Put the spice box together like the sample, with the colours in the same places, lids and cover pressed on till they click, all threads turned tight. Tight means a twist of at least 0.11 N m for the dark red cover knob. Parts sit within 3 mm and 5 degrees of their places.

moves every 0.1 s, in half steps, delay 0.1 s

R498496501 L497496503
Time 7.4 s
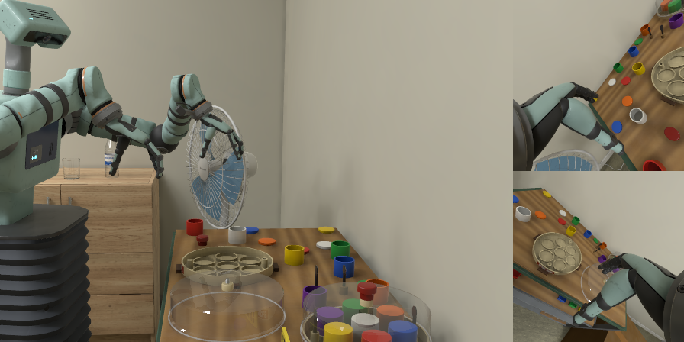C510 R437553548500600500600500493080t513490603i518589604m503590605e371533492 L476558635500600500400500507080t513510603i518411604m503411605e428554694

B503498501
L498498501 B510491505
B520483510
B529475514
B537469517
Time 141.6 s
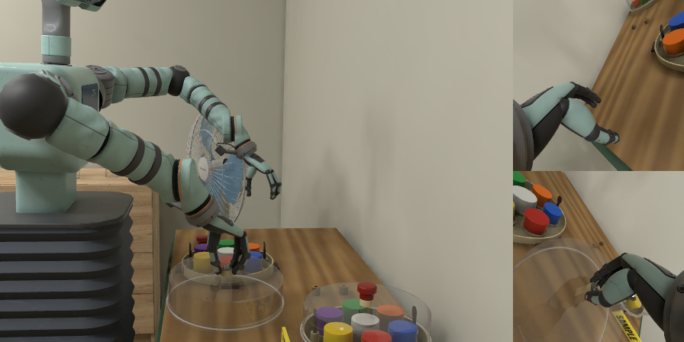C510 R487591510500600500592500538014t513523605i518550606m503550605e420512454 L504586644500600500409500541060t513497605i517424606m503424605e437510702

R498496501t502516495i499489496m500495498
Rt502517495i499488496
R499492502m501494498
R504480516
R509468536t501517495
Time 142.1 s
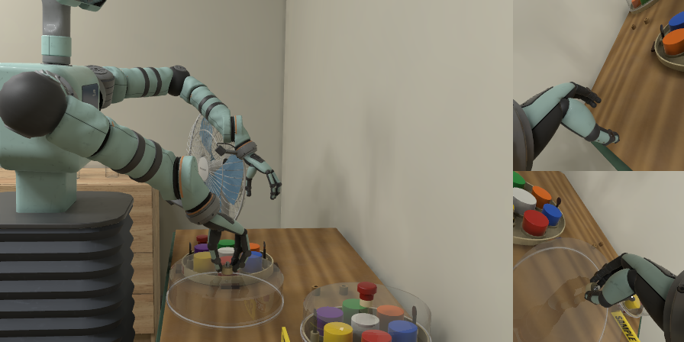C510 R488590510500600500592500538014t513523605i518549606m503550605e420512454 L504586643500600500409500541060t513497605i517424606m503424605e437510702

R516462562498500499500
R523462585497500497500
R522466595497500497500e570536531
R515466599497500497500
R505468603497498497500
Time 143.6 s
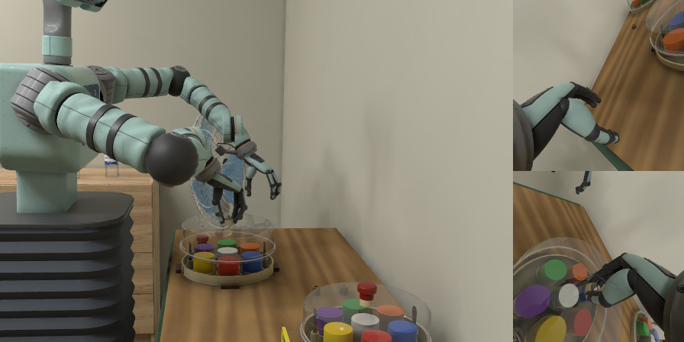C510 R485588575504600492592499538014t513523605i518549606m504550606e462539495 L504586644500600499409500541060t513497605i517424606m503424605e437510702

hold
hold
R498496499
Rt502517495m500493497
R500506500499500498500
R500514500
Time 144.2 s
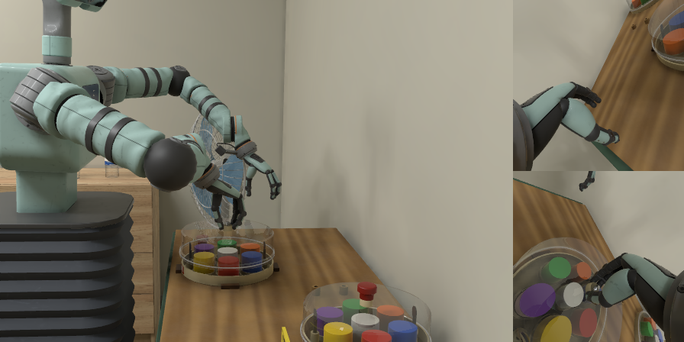C510 R485590575505600492592499539014t513523605i518549606m504550606e462540495 L504586644500600499409500541060t513497605i517424606m503424605e437510702

R498518499
R498518499
R499512498499500498500
R499508498
R498502499500500500500
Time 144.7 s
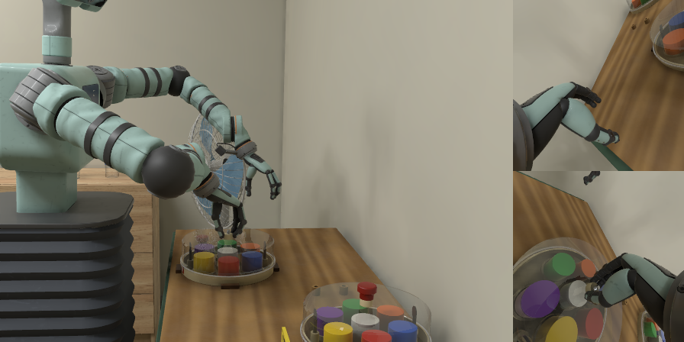C510 R485595575506599491592498539014t513523605i518549606m504550605e461544495 L504586644500600499409500541060t513497605i517424606m503424605e437510702

hold
R498500499
hold
hold
hold
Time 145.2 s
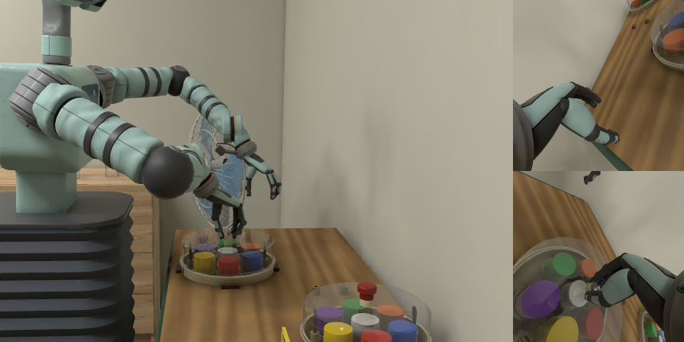C510 R485595575506599491592498539014t513523605i518549606m504550605e461544495 L504586644500600499409500541060t513497605i517424606m503424605e437510702

hold
hold
hold
hold
R499506498
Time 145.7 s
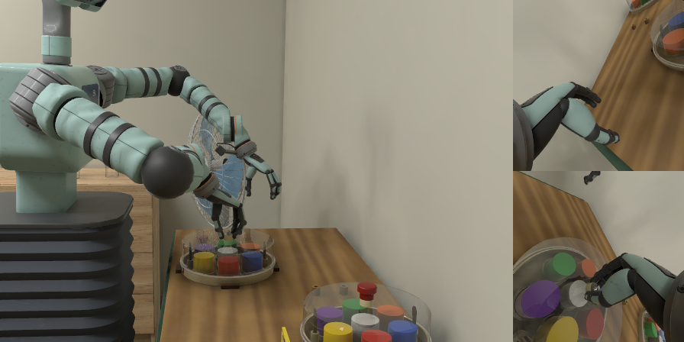C510 R485595575506599491592498539014t513523605i518549606m504550605e461544495 L504586644500600499409500541060t513497605i517424606m503424605e437510702

R499512498
R499516498
R499520496m500495498
R499520496
R499522496
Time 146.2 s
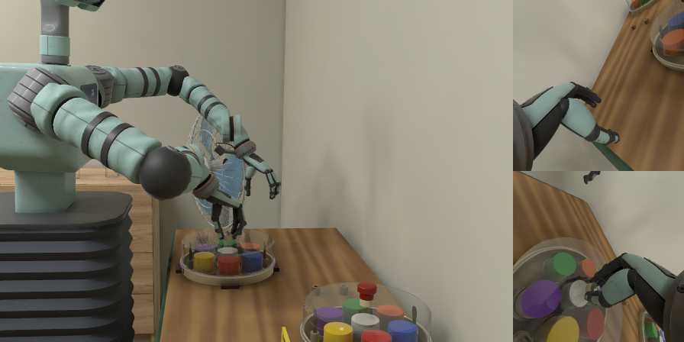C510 R485595575506599492592497539014t513522605i517549606m503549605e461544495 L503586644500600499409500541060t513497605i517424606m503424605e437510702

hold
R499524496
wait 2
R499518496t501513497i500492497m500497498
R499510496t500504499i500498499m500499499
R499504496t500499500i500501500m500501500
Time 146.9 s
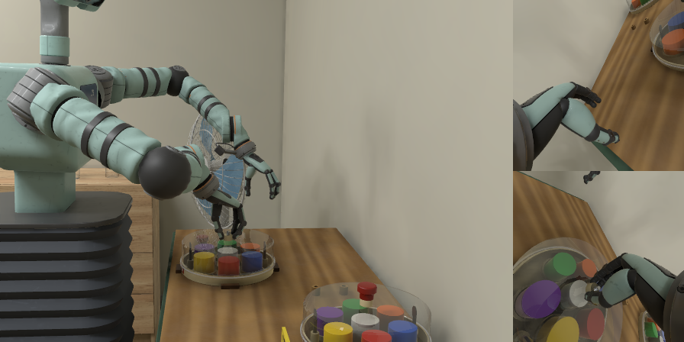C510 R485595575506599491592498539014t513522605i518549606m503549605e461544495 L503586644500600499409500541060t513497605i517424606m503424605e437510702

R499498498t500498500i500502500m500502500
R499496498t500498500i500503500m500502500
R497494497t500498500i500503500m500503500
R497488497t500495500i499509500m500508500
R499480498t500490500i500514500m500513500
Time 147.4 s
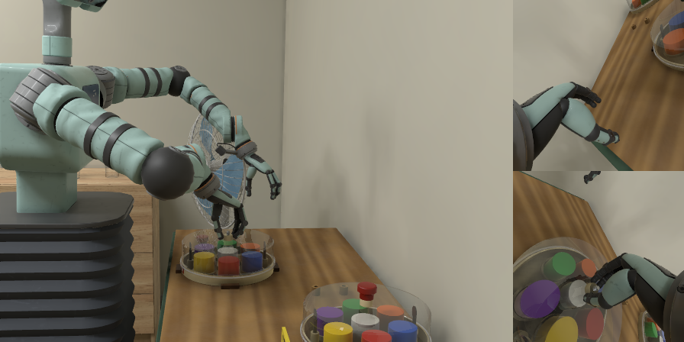C510 R485594575506599491592498539020t513519605i518552605m503552605e461543495 L504586644500600499409500541060t513497605i517424606m503424605e437510702

R498472499t500486500i500518500m500517500
R495466503t500489500i500514500m500514500
R489468518500496500500t500495500
R483472539502488501500
R473482563501478502500t500501500
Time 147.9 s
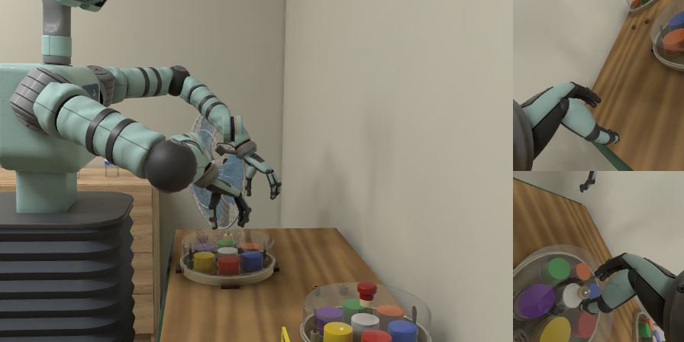C510 R484588577506599491592498540052t513506605i517570606m503570605e463541496 L504586644500600499409500541060t513497605i517424606m503424605e437510702

R464494579501468504500
R464500579503464505500
R465502576505464503500e512504547
R467506570505464503500
R469510568503462505500
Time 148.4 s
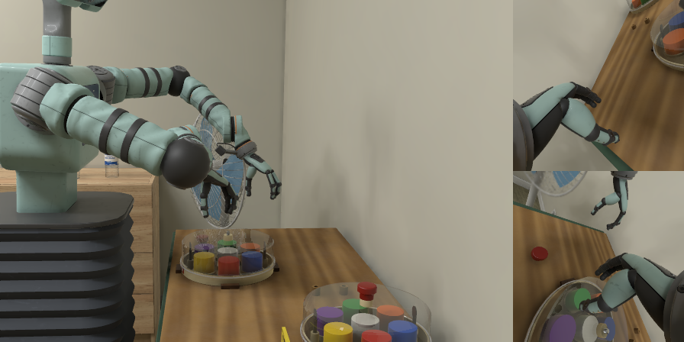C510 R475587599505600495574500567052t513507605i517571605m503571605e468542513 L504586644500600499409500541060t513497605i517424606m503424605e437510702

R469514568503462505500
R470522566505464505500
R473540563505464503500
R475554555505464503500
R482556535503474503500
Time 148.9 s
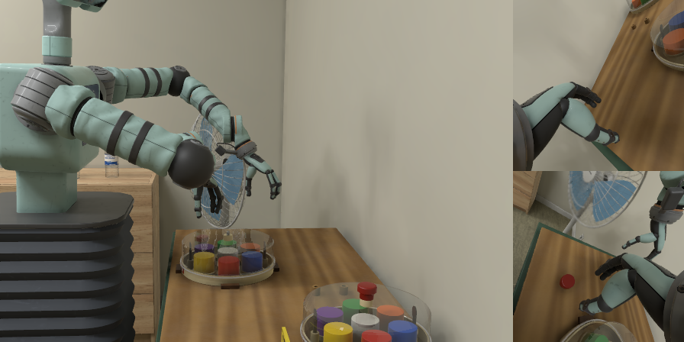C510 R468593616502600498549501587052t513507605i517571605m503571605e467545523 L504586644500600499409500541060t513497605i517424606m503424605e437510702

R491550516501484502500
R495530503502492501500
hold
hold
hold
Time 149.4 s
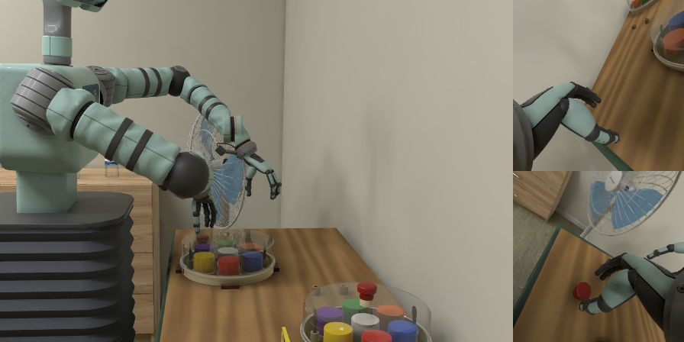C510 R465604622501600500536500593052t513507605i517571605m503571605e465551527 L504586644500600499409500541060t513497605i517424606m503424605e437510702

R496508499t500502500i500498500m500497500
R494518498t500504500i500496500m500495500
R497522497t500504500
R497522497t500504500i500495500m500495500
R497518497t500504500i500495500m500495500
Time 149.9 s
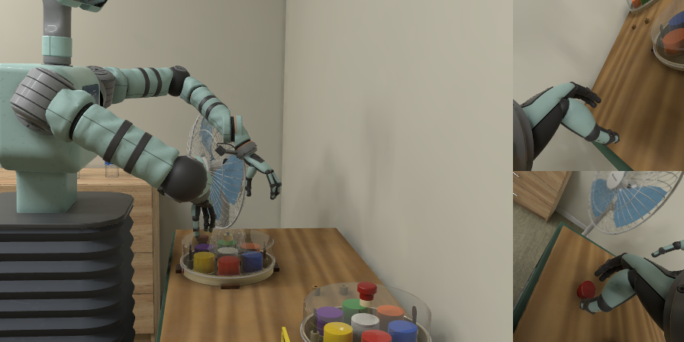C510 R465608622500600500537500593045t513510605i517568605m503567605e463554527 L504586644500600499409500541060t513497605i517424606m503424605e437510702

R499512498t500504500i500495500m500495500
Rt500504500i500495500m500495500
Rt500504500i500495500m500495500
Rt500504500i500494500m500495500
Rt500505500i501494500m500495500
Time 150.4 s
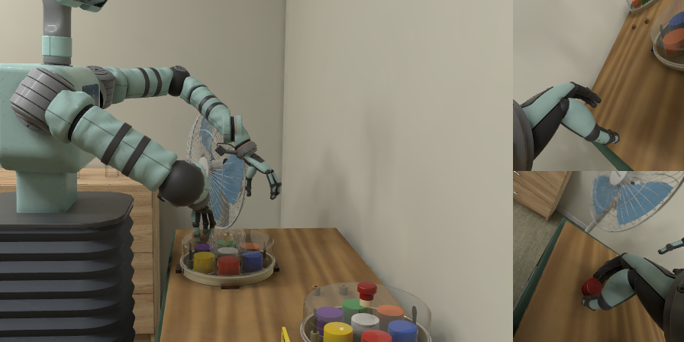C510 R465611622500600500537500593032t513515605i517561606m503560605e463555527 L504586644500600499409500541060t513497605i517424606m503424605e437510702

Rt500505500i501494500m500495500
Rt500500499i500499500m500495500
Rt500505499i500496499m500499500
R499494498t501512498i499493498m501499499
R499474498t501519496i499489497m501497498
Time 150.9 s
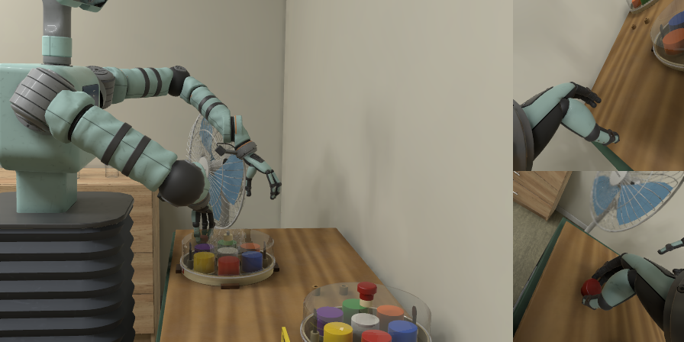C510 R465611622500600500537500593028t513515605i518557606m503556606e463555527 L504586644500600499409500541060t513497605i517424606m503424605e437510702

R500452494500498500500t501519496m501496498
R505430481500492500500i500488497m500494498
R514414464500488500500t502518496
R521418444499488502500
R526430426499486502500i499488496
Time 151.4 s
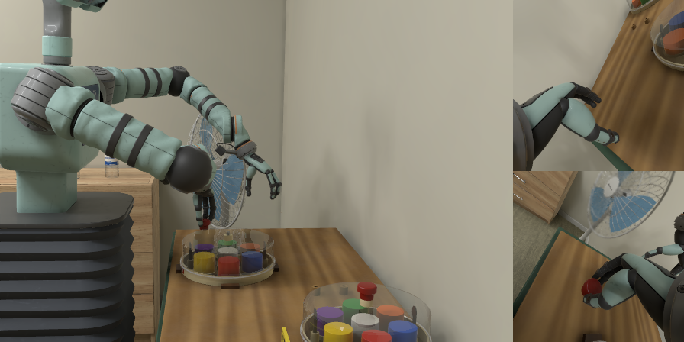C510 R467594616501600500531500595026t512518605i518557606m503556605e469542519 L504586644500600499409500541060t513497605i517424606m503424605e437510702

R531446415500484500500
R535460410500482500500
R538470407499482502500
R539478403499484502500
R536486404500486500500
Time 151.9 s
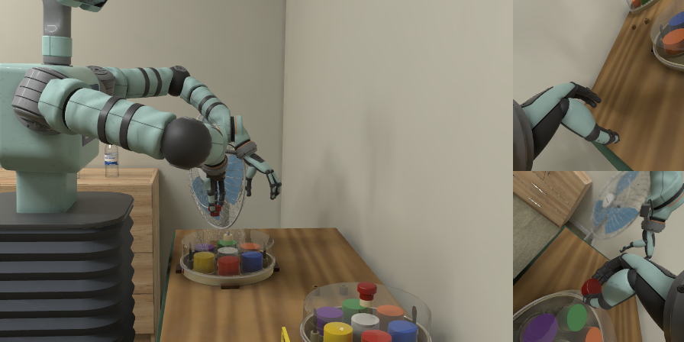C510 R476583595500600500517500599026t512518605i518556605m503556605e467530500 L504586644500600499409500541060t513497605i517424606m503424605e437510702

R534494412500488500500
R526506434499492502500
R515516460
R505512483498498499500
hold
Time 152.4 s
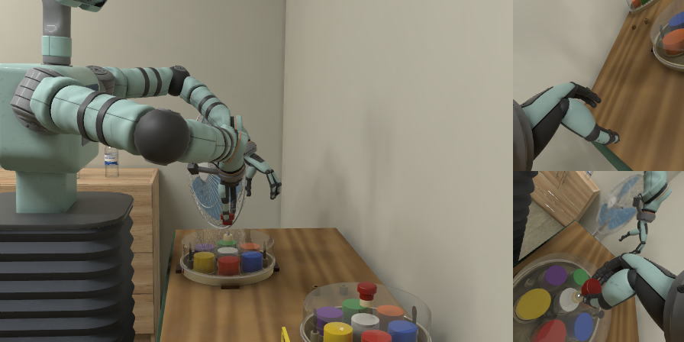C510 R484584575499600500508500600026t512518605i518556605m503556605e460527484 L504586644500600500409500541060t513497605i517424606m503424605e437510702

Rt503518495
hold
hold
hold
R498504499
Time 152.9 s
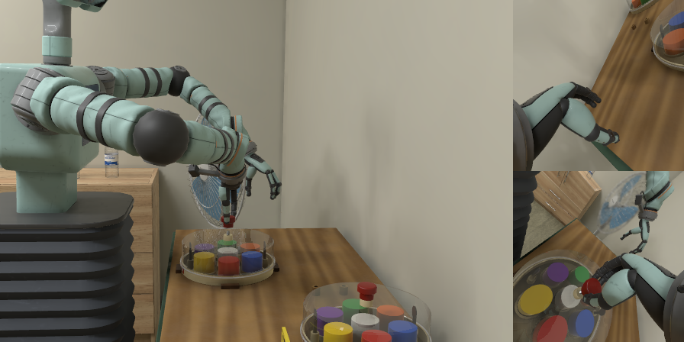C510 R484584575500600500507500600026t513518604i518557605m503556605e460527484 L504586644500600499409500541060t513497605i517424606m503424605e437510702

R498512499
R496514499502500499500
R496514499
R498510499
R498506499
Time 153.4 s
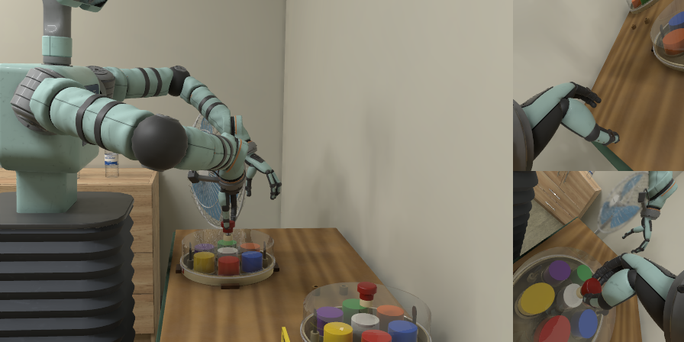C510 R484588575500600501507499600026t513518604i518557605m503556605e459530484 L504586644500600499409500541060t513497605i517424606m503424605e437510702

hold
R498502499
hold
hold
hold
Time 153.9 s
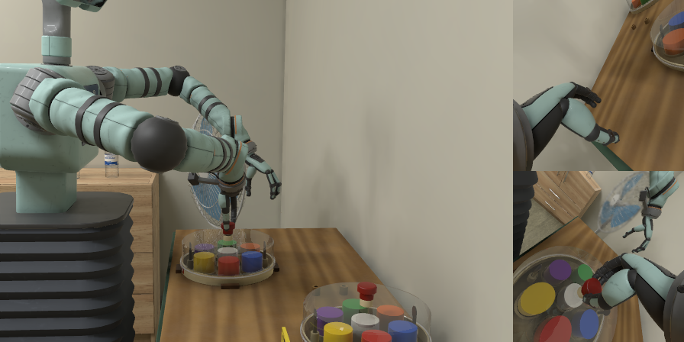C510 R484588575500600501507499600026t513518604i518557605m503556605e459530484 L504586644500600499409500541060t513497605i517424606m503424605e437510702

hold
R498502499500524500500t502516496i499489497
R499502498498550499500t502515497i499490498m500495499
R497502497498570501500m500496499
R499502498500586500500t501514498i499490498
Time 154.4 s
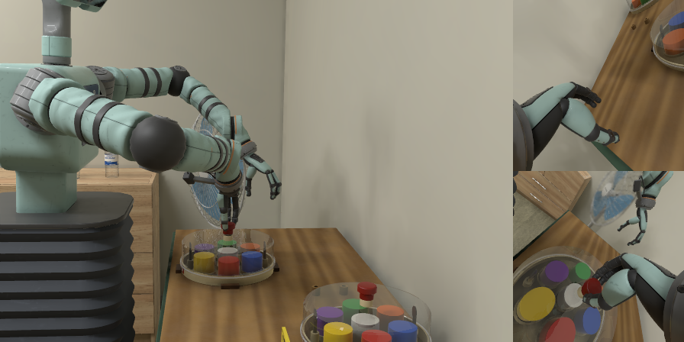C510 R484589575500600499532500595026t513518604i518557606m503556605e458530483 L504586644500600499409500541060t513497605i517424606m503424605e437510702

R499502498501592498500t502513497
R499502498500594500500i500491497
R499502498500594500500t502513497
R497502497500594500500
R497502497500594500500t501512498
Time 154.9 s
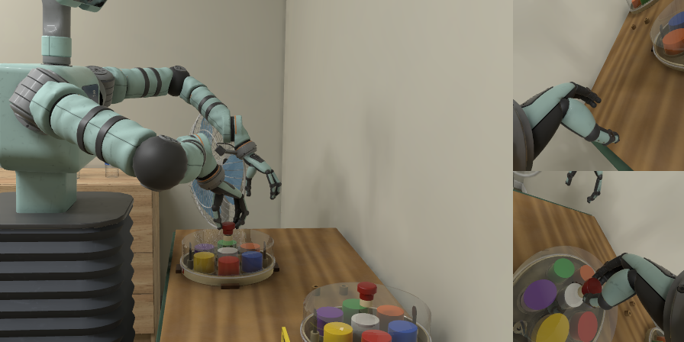C510 R485589575500600500590500544026t514518604i518557605m503556605e460539489 L504586644500600499409500541060t513497605i517424606m503424605e437510702

R497500497498592499500
R497500497499578498500
R496500499499558498500
R496500499498534499500
hold
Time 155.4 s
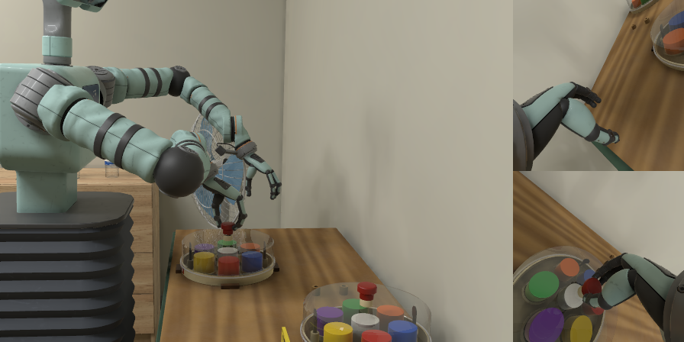C510 R485589574500600500595500468026t513518604i518557605m503556605e465544508 L504586644500600499409500541060t513497605i517424606m503424605e437510702

hold
hold
R499498498
hold
R496498499
hold
R499498498
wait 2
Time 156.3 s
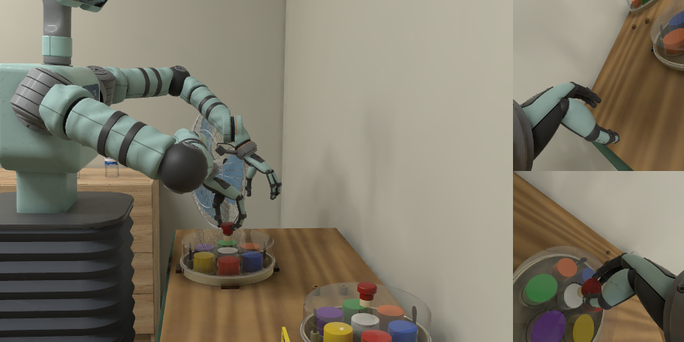C510 R485588574500600500594500465026t513518605i518557605m503556605e466544508 L504586644500600499409500541060t513497605i517424606m503424605e437510702

hold
R496498499500496500500t501509499i499494499m500497499
R496500499500494500500t500503500i500498500m500499500
R497498497500490500500t500499500i500501500m500501500
R497498497500484500500t500498500i500501500m500501500
R498500499500464500500t499498500i500502500m500502500
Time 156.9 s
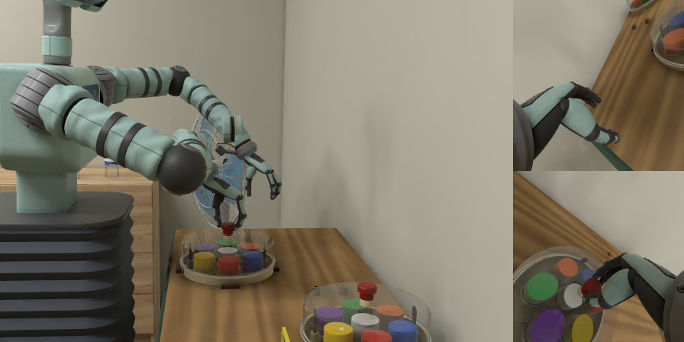C510 R485588574500600500595500470028t514517605i518558606m503557606e465544507 L504586644500600499409500541060t513497605i517424606m503424605e437510702

R498498499500440500500t499497500i500502500m500503500
R498498499502416501500t500494500i500506500m500509500
R496498499502400501500t500496500i500507500m500509500
R496496499502394499500m501506500e479456426
R498496499502392501500t499500500
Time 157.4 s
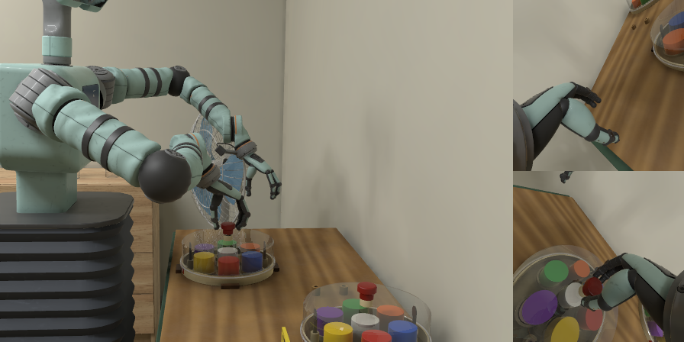C510 R484589575499600499595501532040t513512605i518564606m503564606e459544492 L504586644500600499409500541060t513497605i517424606m503424605e437510702

R498496499502392501500
R498496499502392501500
R498496499502394501500
R500494500502394501500
R499494502501394502500
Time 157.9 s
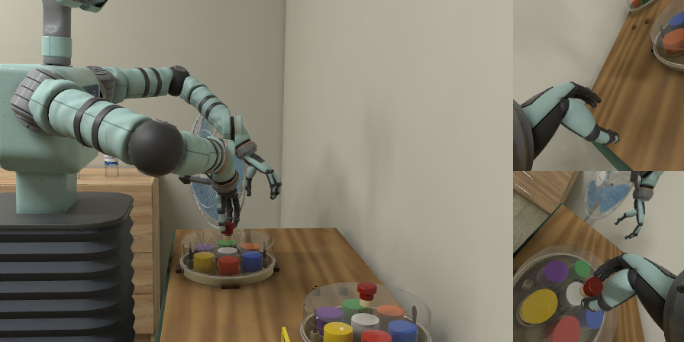C510 R484589574501600499511501599042t512511605i518567606m504567606e460529485 L504586644500600500409500541060t513497605i517424606m503424605e437510702

R497496503501392502500
R496496501502392501500
R496496499500392500500
R496496499500392500500
R496494499500394500500
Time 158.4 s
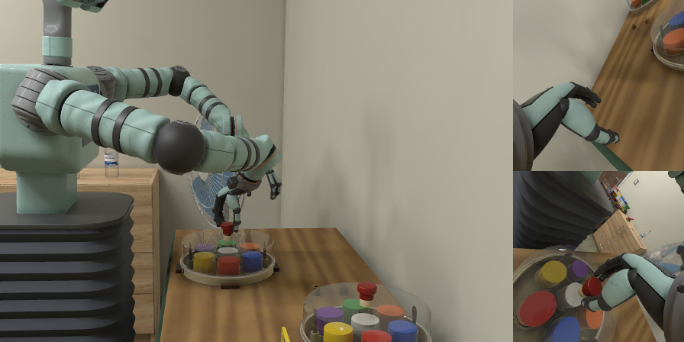C510 R484589575500600501420500560042t512511605i518567606m504567606e468533503 L504586644500600500409500541060t513497605i517424606m503424605e437510702

R496496499498408499500
R496496499496428499500
R497496497498460499500
R499496498498486499500
hold
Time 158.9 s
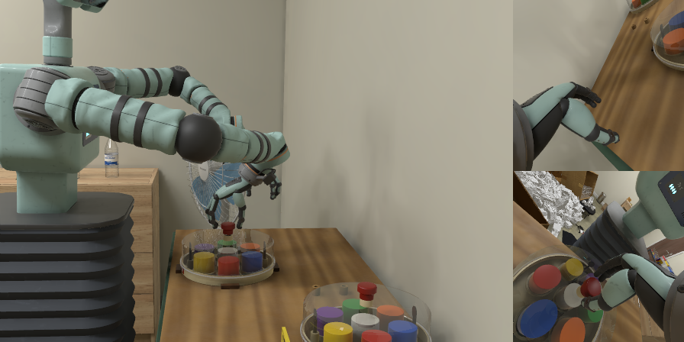C510 R484589575499600501400499500042t512511605i518567606m504567606e472531516 L504586644500600499409500541060t513497605i517424606m503424605e436510702

hold
Rt500504500i499497500m500497500
Rt500506500i499495500m500495500
Ri500495500m500495500
Rt500506500i500494500m500494500
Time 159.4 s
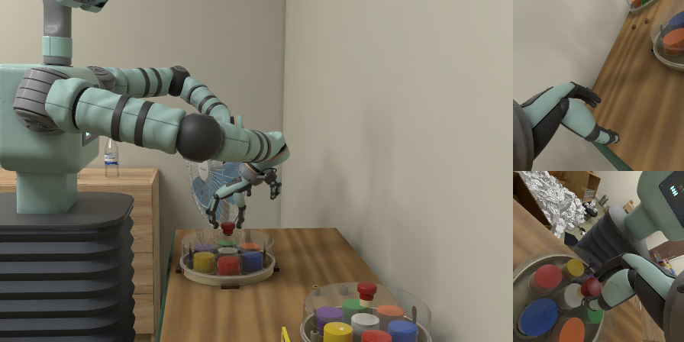C510 R484589575500600500400500500036t512515605i517564606m504563606e472530517 L504586644500600499409500541060t513497605i517424606m503424605e436510702

Rt500501500i500494500m500494500
R497498497i500494500m500494500
Ri500494500m500494500
Ri500499499m500494499
Rt501505499i500497499m500499499
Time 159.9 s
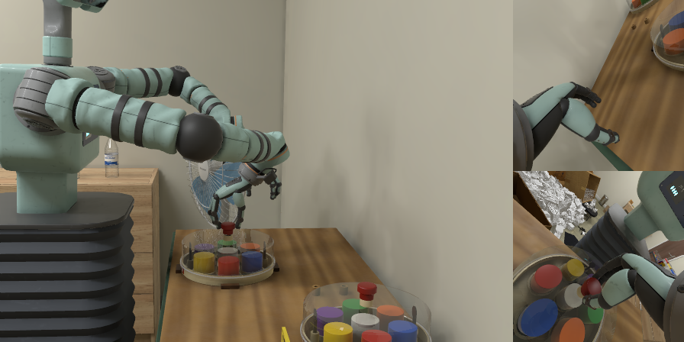C510 R484588575500600500400500500029t512515605i518557606m504556606e472531516 L504586644500600499409500541060t513497605i517424606m503424605e436510702

Rt501510498i500495499m500499499
Rt501514497i500493498
Rt501510498i500494499m500498499
R499498498500504500500m500497499
R497498497500526500500i499493499
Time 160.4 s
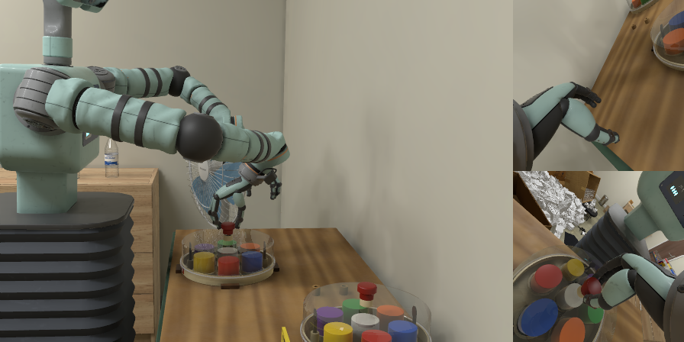C510 R484589575499600500400499500027t512517605i518558606m504556605e472531516 L504586644500600499409500541060t513497605i517424606m503424605e436510702

R496498499501552498500
R498498499501574498500t502510498i499493498
R499498498502590501500t502512498i500492498m500497499
R499498498502598501500t502513498e473506424
R499498498500598500500
